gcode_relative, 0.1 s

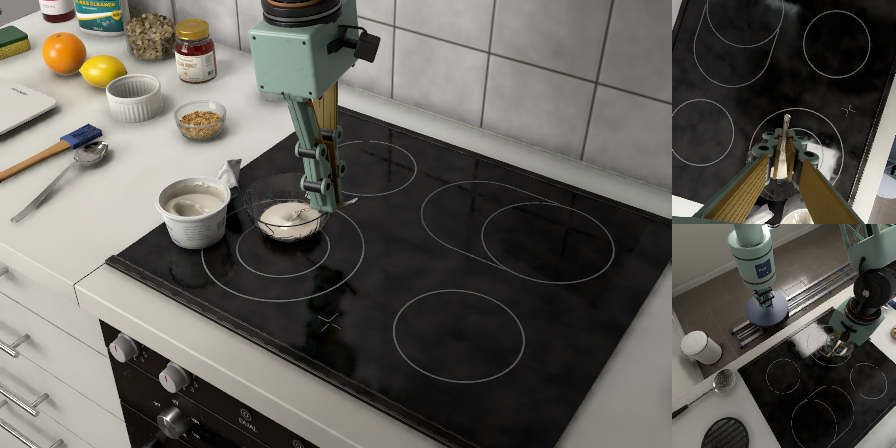R 912 -105 986, 2 -10 -100, -99 -17 0, 7. Camera 201 -635 1606, 65 47 -60, 58 -81 -1

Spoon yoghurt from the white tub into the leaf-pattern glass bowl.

G91 G1 X0.0 Y0.0 Z0.0 A0.0 B0.0 C0.0 S27.9
